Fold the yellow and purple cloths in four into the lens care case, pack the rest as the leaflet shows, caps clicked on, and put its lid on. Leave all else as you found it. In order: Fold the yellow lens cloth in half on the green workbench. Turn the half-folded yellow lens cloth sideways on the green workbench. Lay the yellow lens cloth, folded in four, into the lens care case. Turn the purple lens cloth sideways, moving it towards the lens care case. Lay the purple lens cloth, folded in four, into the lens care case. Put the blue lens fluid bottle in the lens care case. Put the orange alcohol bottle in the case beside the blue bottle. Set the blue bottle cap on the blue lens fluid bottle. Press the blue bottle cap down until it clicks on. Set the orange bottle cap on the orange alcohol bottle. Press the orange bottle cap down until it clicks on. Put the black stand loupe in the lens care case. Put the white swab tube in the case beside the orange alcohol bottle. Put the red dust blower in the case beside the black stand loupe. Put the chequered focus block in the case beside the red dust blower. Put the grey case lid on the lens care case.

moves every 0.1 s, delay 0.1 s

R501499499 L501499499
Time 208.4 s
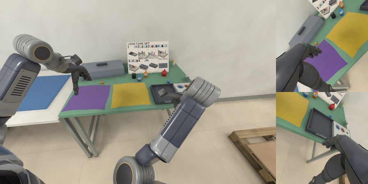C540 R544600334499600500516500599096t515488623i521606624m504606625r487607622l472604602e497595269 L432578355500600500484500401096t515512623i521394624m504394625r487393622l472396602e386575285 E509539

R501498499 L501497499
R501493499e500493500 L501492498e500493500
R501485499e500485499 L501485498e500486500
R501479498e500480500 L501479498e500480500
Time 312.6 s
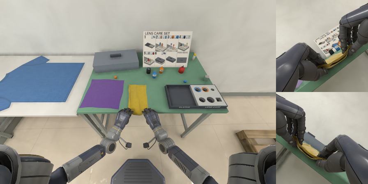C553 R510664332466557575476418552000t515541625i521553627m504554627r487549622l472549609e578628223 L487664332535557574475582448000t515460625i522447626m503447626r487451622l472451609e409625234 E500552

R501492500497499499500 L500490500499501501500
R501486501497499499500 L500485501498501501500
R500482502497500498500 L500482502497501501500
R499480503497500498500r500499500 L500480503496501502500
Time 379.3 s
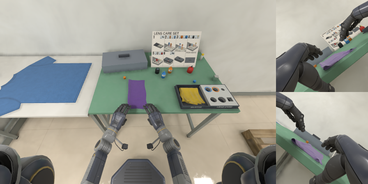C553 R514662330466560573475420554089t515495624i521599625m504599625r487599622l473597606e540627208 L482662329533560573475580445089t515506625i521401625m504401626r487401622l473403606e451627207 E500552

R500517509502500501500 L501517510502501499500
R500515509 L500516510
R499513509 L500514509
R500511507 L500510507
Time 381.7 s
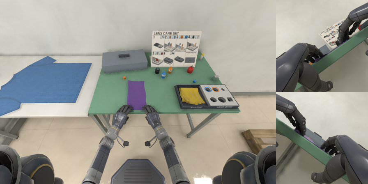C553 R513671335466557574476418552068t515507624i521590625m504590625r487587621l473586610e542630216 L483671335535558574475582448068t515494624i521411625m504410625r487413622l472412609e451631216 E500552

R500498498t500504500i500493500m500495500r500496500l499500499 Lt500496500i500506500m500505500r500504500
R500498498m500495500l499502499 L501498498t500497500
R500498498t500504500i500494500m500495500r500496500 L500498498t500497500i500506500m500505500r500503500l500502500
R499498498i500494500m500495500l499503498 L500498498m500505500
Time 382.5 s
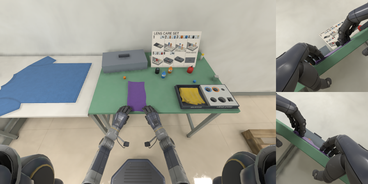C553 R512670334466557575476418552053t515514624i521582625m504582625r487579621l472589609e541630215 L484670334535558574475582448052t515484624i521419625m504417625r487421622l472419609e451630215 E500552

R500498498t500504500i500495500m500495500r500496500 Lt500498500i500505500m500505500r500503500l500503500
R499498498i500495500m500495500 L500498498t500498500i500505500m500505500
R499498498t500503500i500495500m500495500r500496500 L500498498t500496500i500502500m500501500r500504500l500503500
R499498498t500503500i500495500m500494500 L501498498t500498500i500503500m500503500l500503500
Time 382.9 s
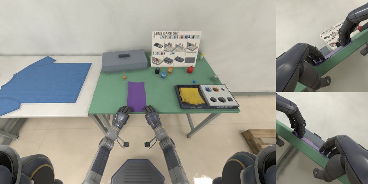C553 R512669334466557574476418552045t515518624i521578625m504578626r487575622l472591609e541629214 L484669333535557574475582448044t515482624i521424625m504423626r487424622l472423609e451630214 E500552

R500499498t500503500i500495500m500494500r500496500 L501498498t500498500r500505500l500504500
R500499498t500503500i500495500m500494499 L501497498t500493499i500505499m500504499l500504500
R499498498t500503500i500495500m500493499r500496500 Lt500496500i500505500m500506500r500504500l500504500
R499498498t500503500i500495500 L501498498t500496500i500504500
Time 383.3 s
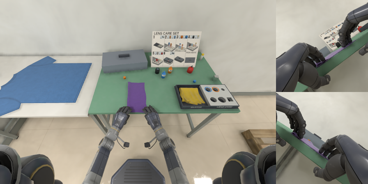C553 R512668333466557575476418552038t515522624i521574625m504574626r487571621l472591609e541629213 L484668333535558574475582448035t515477624i521427625m504426625r487429622l472427609e451630213 E500552

Rt500503500i500495500m500494500r500496500 L501498498t500497500i500503500m500505500r500503500l500503500
R500499498t500503500i500494500m500495500 L501498498i500504500m500505500
R500499498t500503500i500494500m500494500r500496500 L500498498i500502500m500502500r500504500l500504500
R499499498t499503500i499494499m500494499 L500498498t500493499i500504500m500503499r500504500l500504500
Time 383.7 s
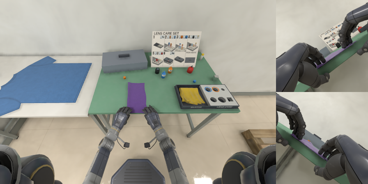C553 R511667332466557575476418552030t516525624i522570626m504570626r487567621l472591609e541629213 L484667332535558574475582448027t515473624i521431625m504431626r487432622l472430609e451629213 E500552

R499499498t499503500i499493499m500493499r500496500 L500498498t500497500i500505500m500506499r500504500l500504500
R499499498t500504500 L501497498t500497500
R500499498t500504500i500494500m500493499r500496500 Lt500498501i500505500m500505500r500504500l500503500
R500499498t500504500i500494500 L501498498i500505500m500504500
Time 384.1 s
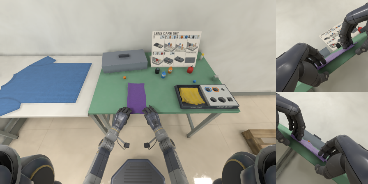C553 R511666332466557575476418552022t515529624i521565626m504565626r488563622l472591609e540628212 L484666332535558574475582448019t515470624i521436625m504436625r487437622l472435609e451629212 E500552

R500499498t500503500i500494499m500493499r500496500 Lt500497500i500505500m500505500r500504500l500504500
R500499498t500503500i500494499 L500498498t500499500i500502500m500501500r500505500l501505500
R500499498t500504500i500493499m501494499r500496500 L500498498t500494498i499504499m500502499r500505500l501505500
R499499498 L501498498t500499500i500502500l500504500
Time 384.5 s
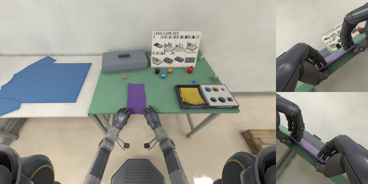C553 R511665331466557575476418552014t515533624i521561626m503561626r488559622l472591609e540628211 L485665331535558574475582448013t516467624i521439626m504439626r487442622l472440609e451629211 E500552

R499499498t500504500i500493499m500494499r500495500 L501498499t500496499i500504499m500503499r500503500l500503500
R500499498t500504500i500493499m500494499r500495500 L501498499t499500501i500503500m500503500r500504500l500503500
R500499498t500504500i500494500m500494500r500495500 L501498498t500497501i500505500m500504501r500506500l500506500
Rt500504500i500495500m500494499r500495500 L500498499m500504501r500506500
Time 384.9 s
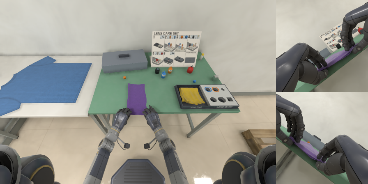C553 R511664331466557575476418552003t515538624i521554626m504557626r488553622l472590609e540628210 L485665331535558574475582448006t515464624i521444625m504442625r487447622l472445609e451628210 E500552

Rt500504500i500494499m500493499r500494500 Lt500495500i500505500m500505500r500506499l500506500
Rt500505500i500493499m500498499 L500500500t500494500i500506500m500506500r501502499
Rt500507499 Lt500493499i500506499m500506499
Rt500508499r500498499 Lt500492499i500507498m500507499
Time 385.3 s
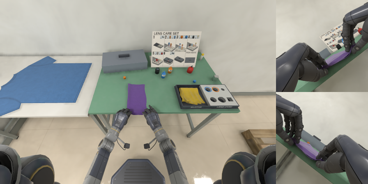C553 R511664331466557575476418552000t515539626i522552626m504555626r487551623l472591609e540628210 L485664331535557574475582448000t515462626i522447626m504446627r488451622l472451610e451628211 E500552

Rt500505498m500497499r501497498 Lt500494498i499504498m500503498
Rt501511496i499493497m501495498r501496498 Lt500488496i499507497m501505497
Rt502516493i498490496m501493497 Lt501483494i498510497m501507497r500501500
Rt502519493i498490496l501499500 Lt501481493i499512496m501508497
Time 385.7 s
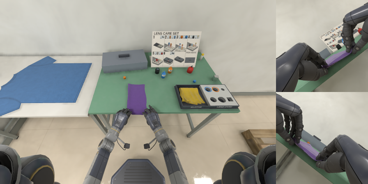C553 R511664331466557575476418552000t514538625i522550625m504555626r487551623l472591609e540628210 L485664331535557574475582448000t515461625i522446626m504446626r488451621l472451609e451628210 E500552

hold
Lr500501499
R500500500l500499500 L500499500
R500496501499500501500l500498501 L500495500499499500500
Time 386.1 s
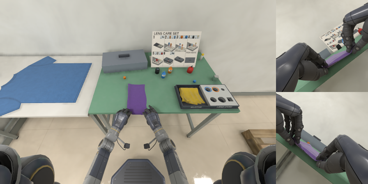C553 R511664331466557575476418552000t514539625i521550625m504554626r487550622l473589609e540628210 L485664331535557574475582448000t516461625i522447626m504446627r488452621l472451609e451628210 E500552

R500490502498499500500 L500490500499499501500
R501485503497499499500r500498499 L500485501498500501500
R501481503497499499500l500501500 L500481503497501501500e494498497
R501480504497499498500l500502499 L500480504496501502500
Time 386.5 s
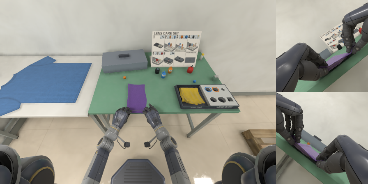C553 R510659331465560572475420554000t513539625i521550625m504552625r488547621l472588610e542627209 L485659331534560573475580446000t516461625i522447626m504448626r488452621l472451609e450628209 E500552

R500480504496499498500 L500480504496501502500
R500480505496500498500 L500480504496501502500
R501479505497500498500 L500480505496500502500
R501479505497499498500e522504508 L499480505497500502500
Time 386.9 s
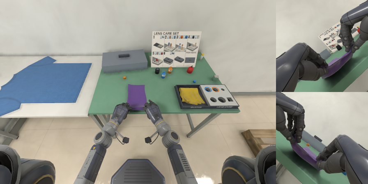C553 R510651334466565568472424559000t513539625i521550625m504552625r488546621l472587610e548628209 L485651333533565568471576441000t516460625i522447626m504449626r488452621l472451609e444628209 E500552

R500482505497499499500e519504509 L500481505497501501500e478502511
R500484505497500499500 L501483505e489502509
R500486504 L500485504498500501500e503502505
R500486504497500499500 L500485504497500502500
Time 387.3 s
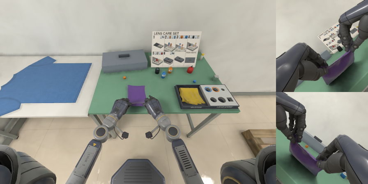C553 R510643336467569565469427561000t513539625i521550625m504552625r488546621l472587610e555630212 L485643336533568565469573439000t516460625i522447626m504449626r488452621l472451609e435629214 E500552

R500483505496500498500 L500483505496500502500
R501481506496500498500 L500482506496500502500
R501481506496499498500 L500481507496501502500
R500480507497499498500 L500480506496501502500
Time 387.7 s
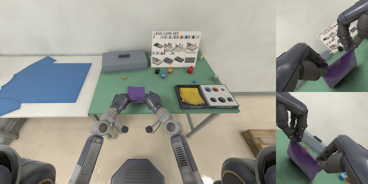C553 R510636339468573561467431565000t513539625i521550625m504552625r488546621l472587610e551631216 L485636338531573561467568435000t516460625i522447626m504449626r488452621l472451609e442631216 E500552

R500480507497500498500 L499480506497500502500
R501480506496500498500 L499480506497500502500
R501480505496499498500 L500480505496501502500
R501480505496499498500 L499480505496501502500
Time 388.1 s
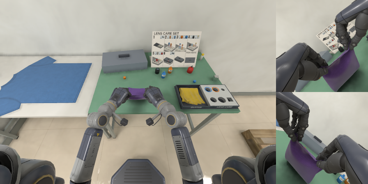C553 R510627341470577556465436569000t513539625i521550625m504552625r488546621l472587610e551633224 L485627341529577557465564432000t516460625i522447626m504449626r488452621l472451609e445633224 E500552

R501480504496500498500 L499480504497500502500
R501480504497500498500 L499480503497500502500
R501480503498499498500 L500480503497501501500
R501480503498499498500 L500479503497501501500
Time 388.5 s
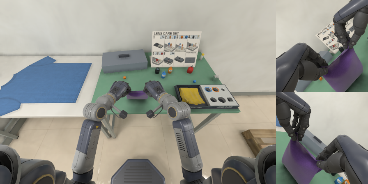C553 R510619343472581552463441572000t513539625i521550626m504552625r488546621l472587610e552635235 L485619343527581552463559428000t516459625i523447626m504449626r488452621l472451609e445635234 E500552

R501479503497499498500 L499479502498501502500
R501479502 L499479502498501502500
R501480502498500499500 L499479502498501501500
R501480502498500498500 L499479502498501501500
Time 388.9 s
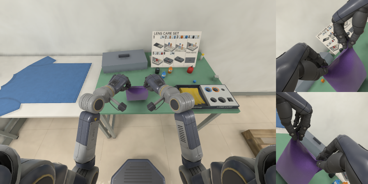C553 R510610345473583549461444573000t513540625i521550626m504552625r488546621l472587610e554635246 L485610344526583549461555427000t516459625i523447626m504449626r488452621l472451609e446635245 E500552

R501479502498499498500 L500480502498501502500
R501479502498499498500 L500480502498500502500e507494530
R501479502498499499500 L499479502498500502500
R501479502498499499500 L499479501498501501500
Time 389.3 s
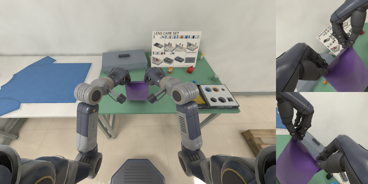C553 R510601346474585546459448575000t513540625i521551626m504552625r488546621l472587610e555632259 L485601346525585546459552425000t516459625i523447626m504449626r488452621l472451609e448633258 E500552

R501479502498499498500 L499479501498501501500
R501480501498499498500 L499479501498501502500
R501479501498499498500 L499479501498501502500
R501480501497499499500 L500480501498501502500
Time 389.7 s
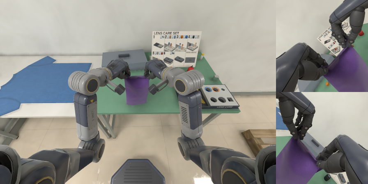C553 R510592347475587542457451576000t513540625i521551626m504552625r488546621l472587610e556628272 L485592346524587543458549424000t516459625i523447627m504449626r488452621l472451609e449629270 E500552

R501481501497499499500 L500481500498501501500e509485525
R501484500 L499484499498501501500e510487520
R501488499499500499500 L499487499e507489515
R501492499 L499492499499501501500e504493509
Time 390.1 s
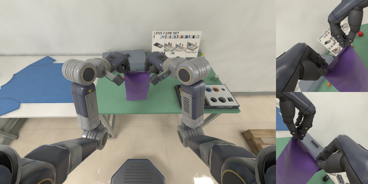C553 R510584347476589539457454578000t513540625i521551626m504552625r488546621l472588610e556620284 L485584347523589540457546422000t516459625i523447627m504449626r488452621l472451609e453622282 E500552

R501497499500499499500 L499497499
hold
hold
hold
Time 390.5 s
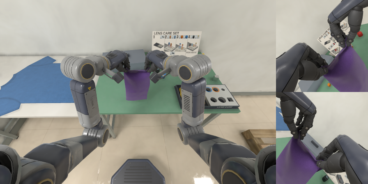C553 R510583347476589539456454577000t513540625i521551626m504552625r488546621l472588610e556620284 L485583347523589539456545422000t516459625i523447627m504449626r488452621l472451609e454621283 E500552

hold
hold
hold
hold
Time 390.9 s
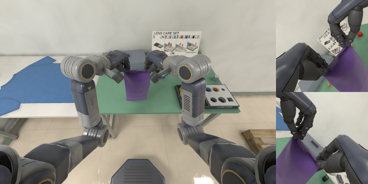C553 R511583347476589539456454577000t513540625i521551626m504552625r488546621l472588610e556620284 L485583347523589539456545422000t516459625i523447627m504449626r488452621l472451609e454621283 E500552

hold
hold
hold
B500495500
B500487500
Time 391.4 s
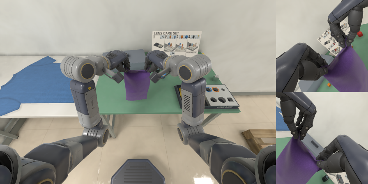C553 R511583347476589539456454577000t513540625i521551626m504552625r488546621l472588610e556620284 L485583347523589539456545422000t516459625i523447627m504449626r488452621l472451609e454621283 E500552

B501477500
B501468500
B501460500
B502453500
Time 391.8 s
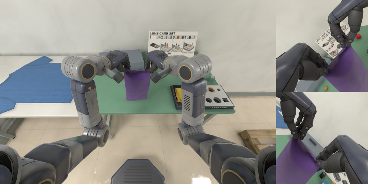C553 R511583347477589539456455577000t513540625i521551626m504552625r488546621l472588610e555620284 L486583347523589539456545422000t516459625i523447627m504449626r488452621l472451609e453621283 E500552

B502447500
B502443500
B502439501
B502437501
